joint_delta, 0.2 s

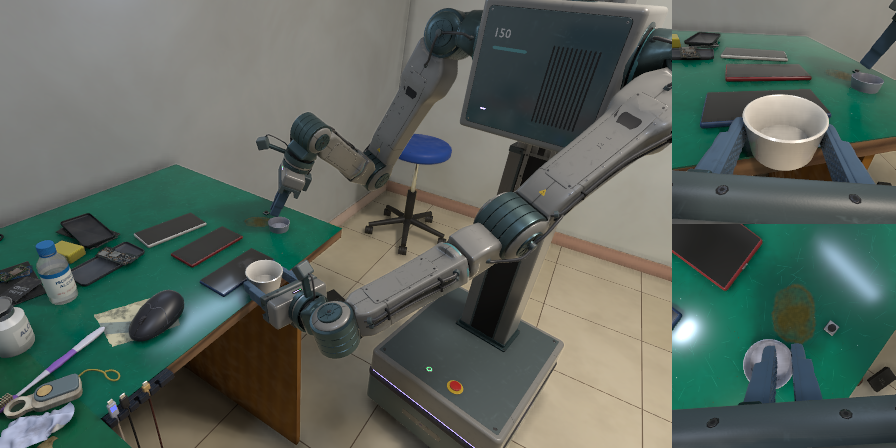R joints 8 20 119 4 -111 -139, 500 -387 47, 26 -28 -92, -63 -77 5, 13. L joints 45 -20 28 69 -76 76, 660 -218 17, -10 -98 -17, -99 10 0, 67. Torso joints 677. Camera 1037 292 533, -64 -57 -52, -69 72 5

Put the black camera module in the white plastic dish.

R483442494275528600500 L501500497499501499496
